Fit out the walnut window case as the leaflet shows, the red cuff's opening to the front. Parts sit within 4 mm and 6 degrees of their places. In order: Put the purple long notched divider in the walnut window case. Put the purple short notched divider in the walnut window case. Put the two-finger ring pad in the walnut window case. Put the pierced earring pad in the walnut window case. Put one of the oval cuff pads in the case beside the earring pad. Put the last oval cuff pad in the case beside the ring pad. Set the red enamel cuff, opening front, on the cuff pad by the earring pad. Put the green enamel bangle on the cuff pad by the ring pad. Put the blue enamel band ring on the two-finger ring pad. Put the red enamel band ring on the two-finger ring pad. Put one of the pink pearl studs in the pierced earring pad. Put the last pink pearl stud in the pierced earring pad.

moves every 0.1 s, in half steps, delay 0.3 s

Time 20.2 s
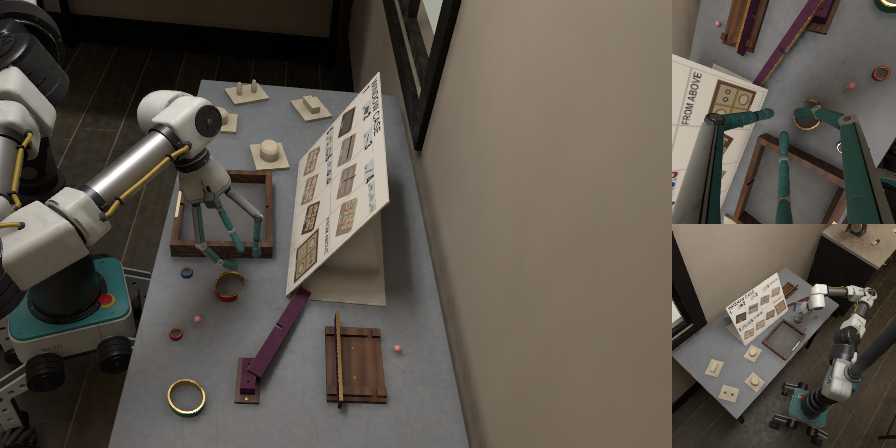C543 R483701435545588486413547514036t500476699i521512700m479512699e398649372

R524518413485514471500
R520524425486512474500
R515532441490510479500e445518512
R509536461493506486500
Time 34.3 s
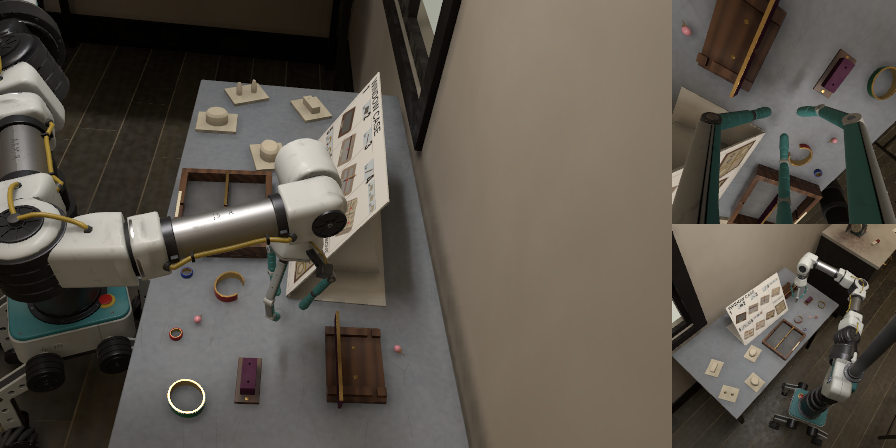C543 R506701409496600502400496496046t500471700i525515699m475515700e425637378

R577502419497502493500
R559508438
R541514455
R524520475
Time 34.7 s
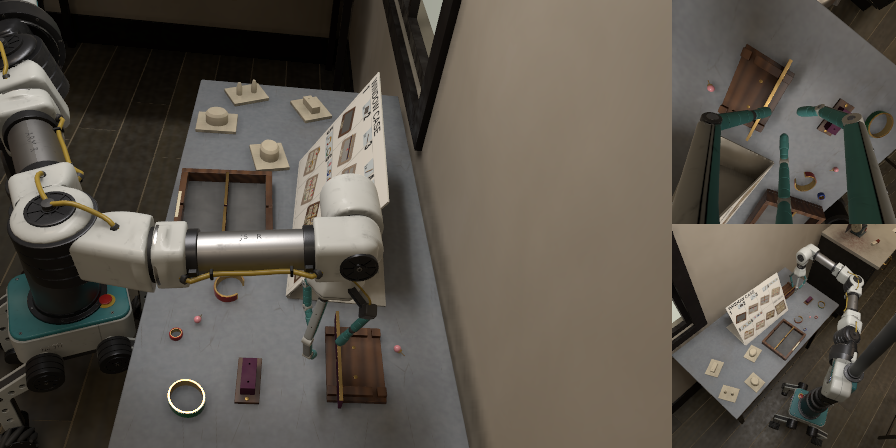C543 R522701392498600501400498497046t500471700i525515699m475515700e433633381

R509522489
R501516498
hold
hold
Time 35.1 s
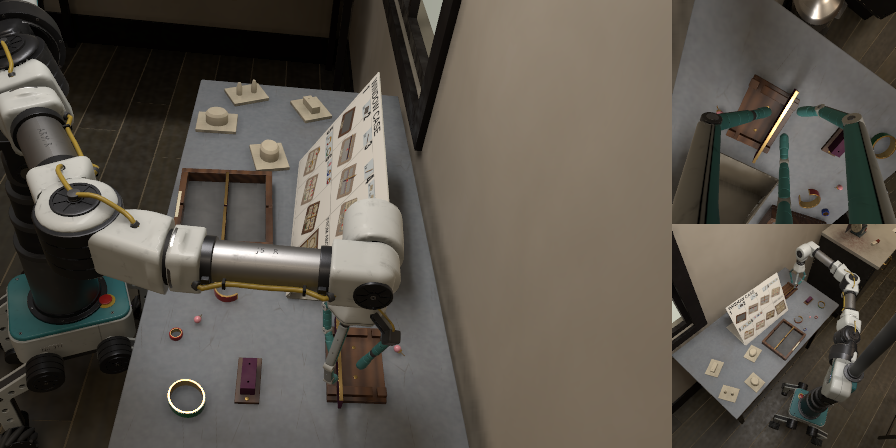C543 R528705386499600500400499497046t500471700i525515699m475515700e437633384

hold
hold
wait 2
R496504502t500501500i499499500m501499500
R495512504t500505499i494496499m507496498
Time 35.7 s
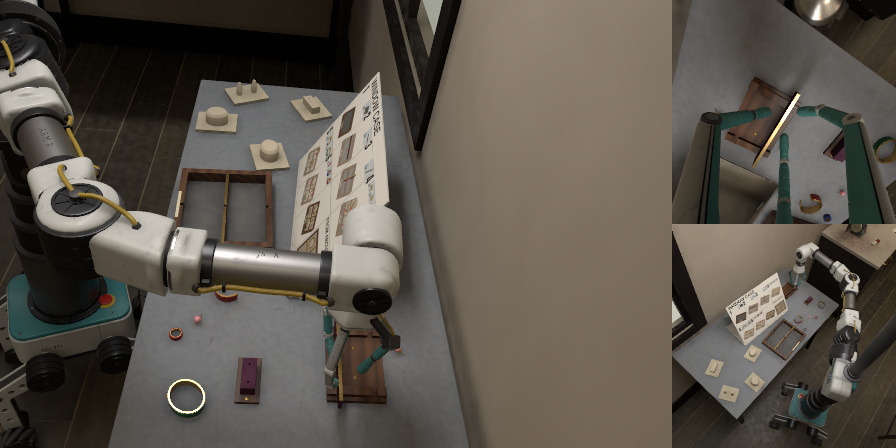C543 R528706386500600500400500497046t500471700i525515699m475515700e437633384

R493522503t500502500i498499500m502499500
R493528503t500502500i497499500m503498500
R494528501t500506499i493496499m507496499
R496524502t500502500i498499500m502499500
R496514502t500499501i502501501m497501501
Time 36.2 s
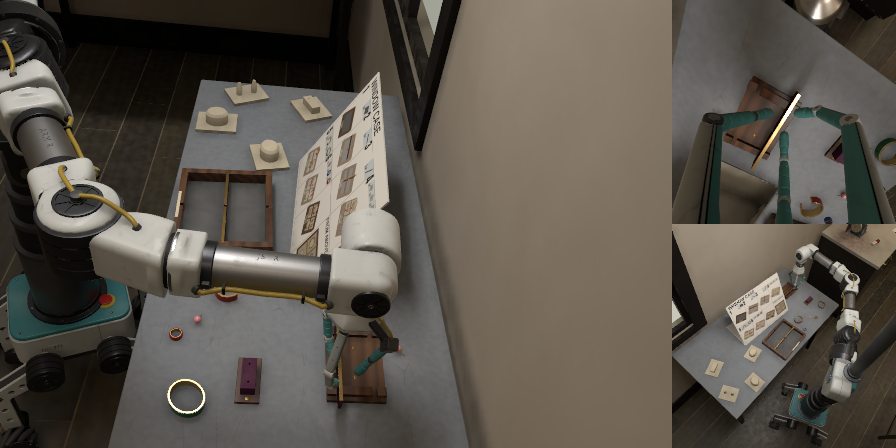C543 R527709387500600500400500497038t500474699i522513699m478513699e437633383

hold
Rt500498500
Rm499501500
hold
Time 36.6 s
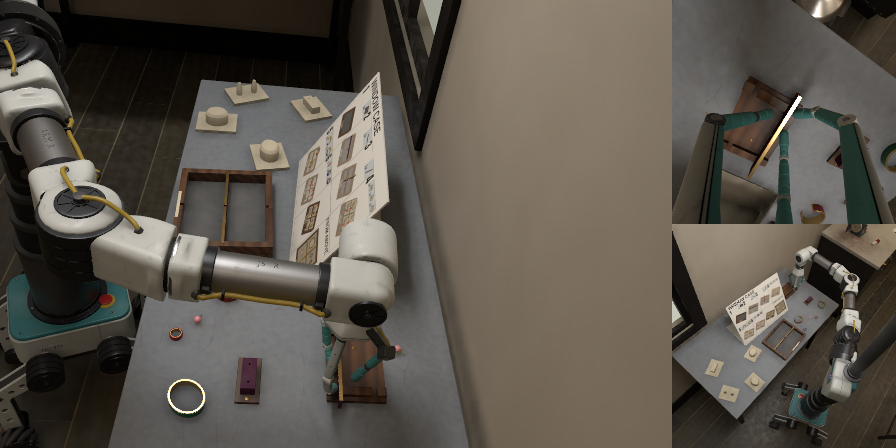C543 R527713387500600500400500497036t500475700i521512700m479512700e437634383

hold
Rt500502501i497498500m503498500
hold
Ri496498500m503498500
Rt500502501i496498500m503498500
Rt500502501m504498500
Rt500503501
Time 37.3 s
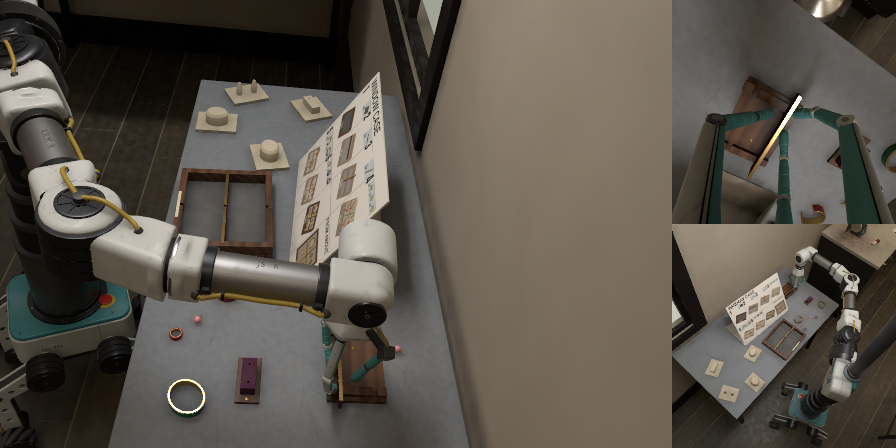C543 R527713387500600500400500497032t500476700i518511700m481511700e437634383

Rt500504500
Rt500505499
Rt500505499
Rt500505499
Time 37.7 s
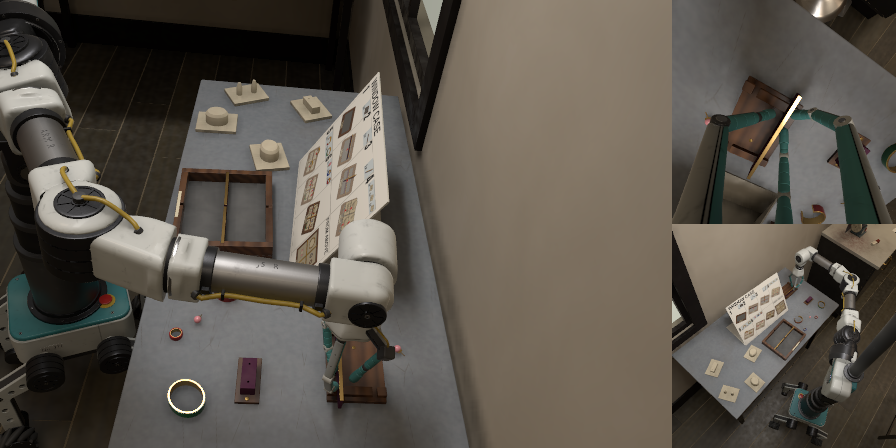C543 R527713387500600500400500497024t500480701i515509700m484509700e437634383

Rt500504500
Rt500504500
Rt500504500
Rt500505499
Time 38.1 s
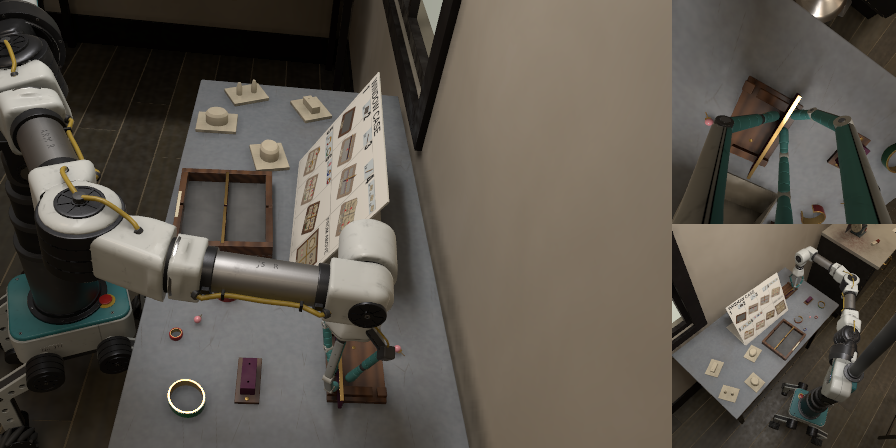C543 R527713387500600500400500497020t500487700i515509700m485509700e437634383

R497492501t500505499
R497482501t500505499
R496462502t500505499
R494438501t500506498i500499499m500499499
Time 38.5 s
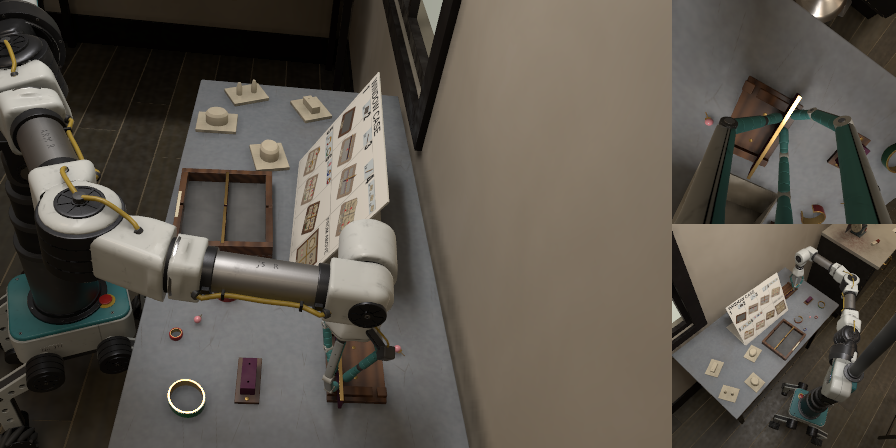C543 R527713387500600500400500497017t500492700i515509700m485509700e437634383

R478424497t500506498i500498499m500498499
R451420487i501497499m500497499
R425436501500490500500t500505498i500496499m500496499
R408458535500474500500i500495500m501495500
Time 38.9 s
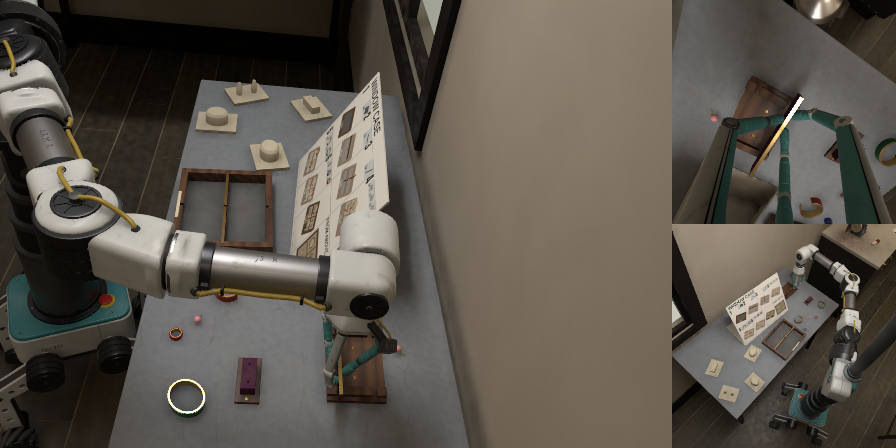C543 R526704386500600500400500497016t500495699i515510699m484510699e436633383

R409480577500458500500i499495500
R419492609500446500500
R429496626501442503500
R437496633501438503500
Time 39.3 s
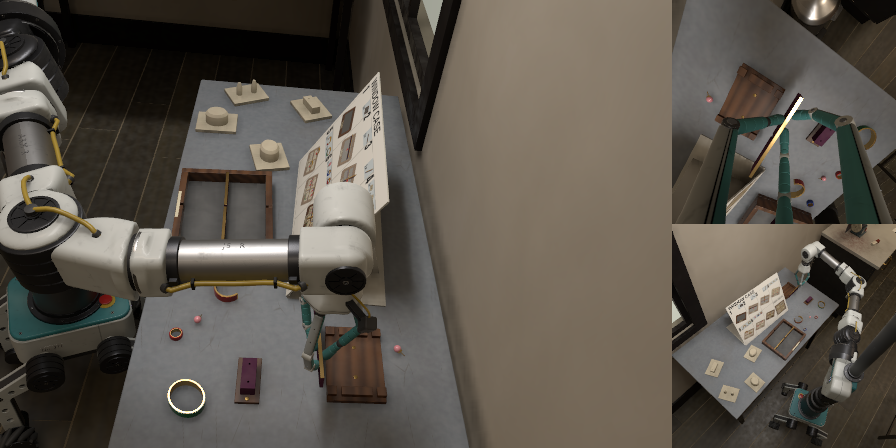C543 R514698390501600500401501486015t500494699i516509700m485509700e425635378

R442496636501438503500
R443496637502438501500
R445496639502438501500
R448498638502438501500
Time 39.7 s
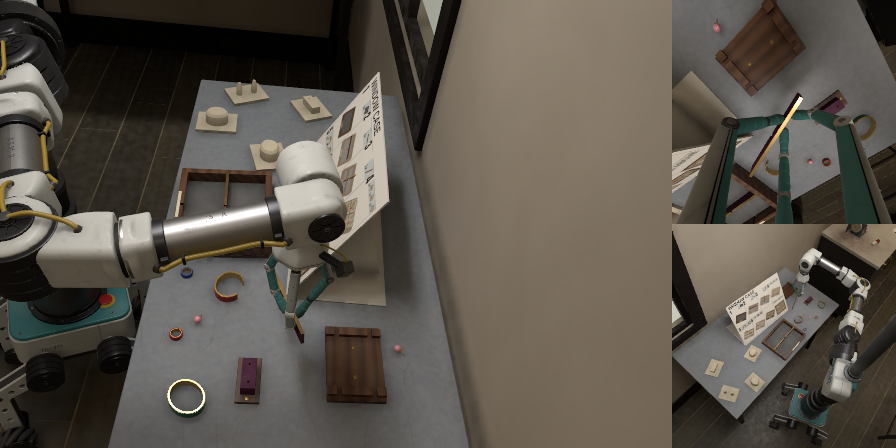C543 R503697413500600499413500450015t500494699i515509700m485509700e422636376

R450498639502438501500
R451498637502438501500
R451496640502438501500
R452496639502438501500
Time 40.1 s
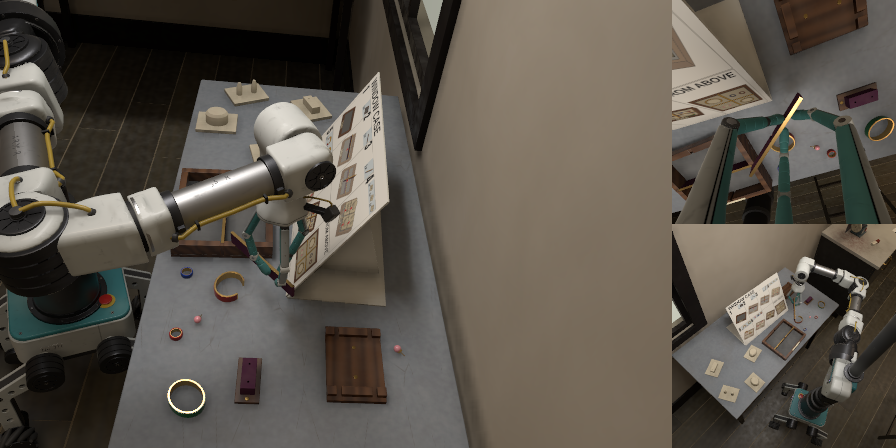C543 R496697433500600499432500427015t500494699i515509700m485509700e426635378

R452498636502440501500
R454498632502442501500
R457498625502446501500
R459500617502448501500
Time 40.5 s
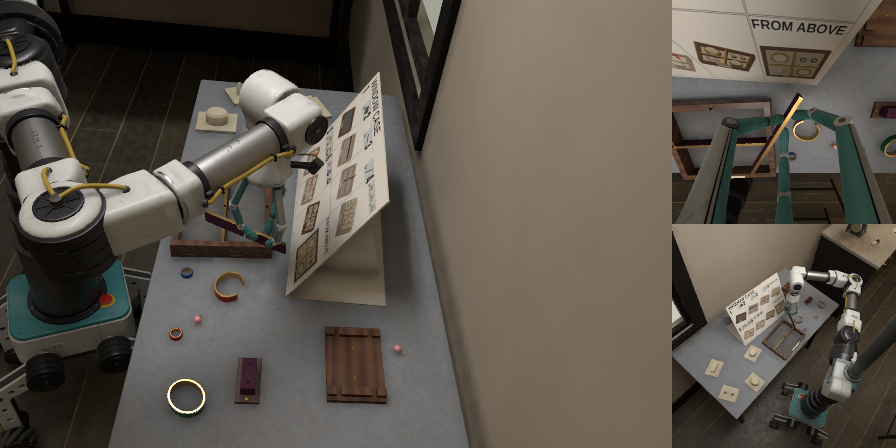C543 R488697455500600499461500408015t500494699i515509700m485509700e437633383

R463502605502454501500e564466549
R466506592502458501500
R472510575501466498500e543450540
R478518555501476498500e531466532
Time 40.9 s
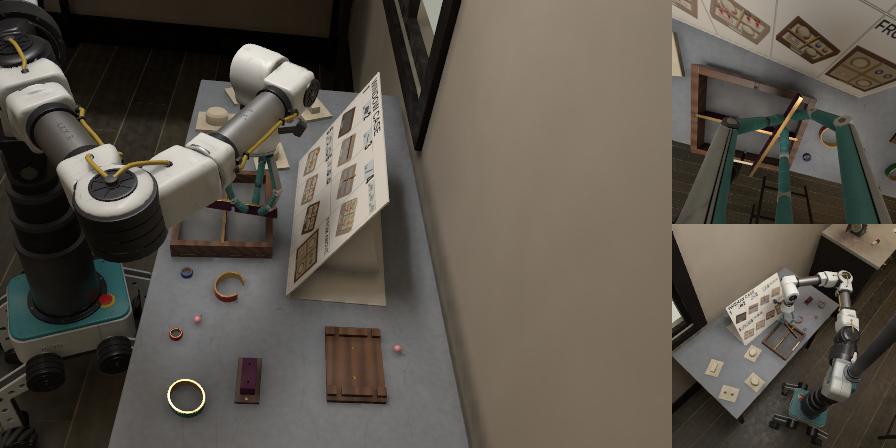C543 R482698474500600500490500400015t500494699i515509700m485509700e450631392

R487524535500484500500e517484518
R491526518e507500504
R496522507
hold
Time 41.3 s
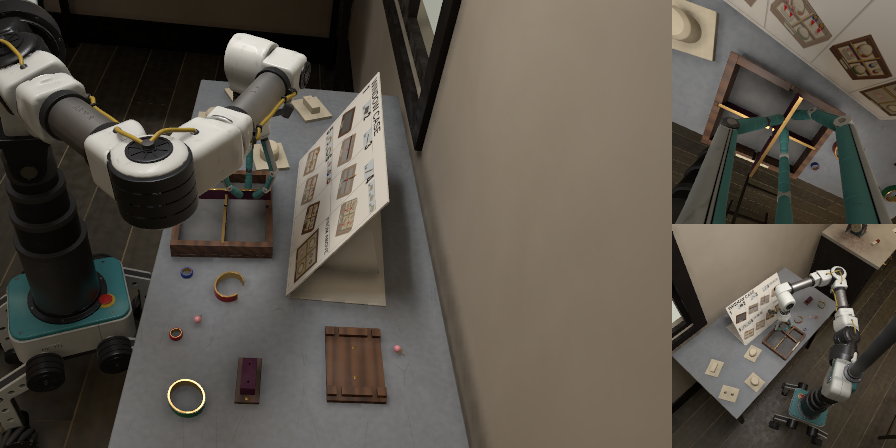C543 R478701485500600500507500400015t500494699i515509700m485509700e457624399

hold
hold
hold
hold
